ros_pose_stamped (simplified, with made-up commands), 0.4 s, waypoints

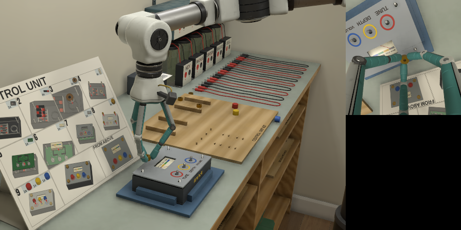R 508 247 89, -1 -1 -100, 83 56 -1, 12, tips 0 -10 198, 13 7 199, -10 7 199. Base. Camera 45 1179 616, 37 -85 -37, -91 -41 5
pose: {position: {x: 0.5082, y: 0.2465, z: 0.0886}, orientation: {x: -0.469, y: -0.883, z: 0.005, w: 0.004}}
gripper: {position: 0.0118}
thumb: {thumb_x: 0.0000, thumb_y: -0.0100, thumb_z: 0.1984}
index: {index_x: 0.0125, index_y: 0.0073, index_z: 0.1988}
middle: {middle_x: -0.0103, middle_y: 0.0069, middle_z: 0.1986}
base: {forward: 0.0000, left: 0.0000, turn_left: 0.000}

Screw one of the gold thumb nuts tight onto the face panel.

pose: {position: {x: 0.5145, y: 0.2765, z: 0.0868}, orientation: {x: -0.367, y: -0.930, z: 0.003, w: 0.001}}
gripper: {position: 0.0000}
thumb: {thumb_x: 0.0000, thumb_y: -0.0020, thumb_z: 0.1964}
index: {index_x: -0.0025, index_y: 0.0003, index_z: 0.1938}
middle: {middle_x: 0.0022, middle_y: 0.0013, middle_z: 0.1937}
base: {forward: 0.0000, left: 0.0001, turn_left: 0.000}
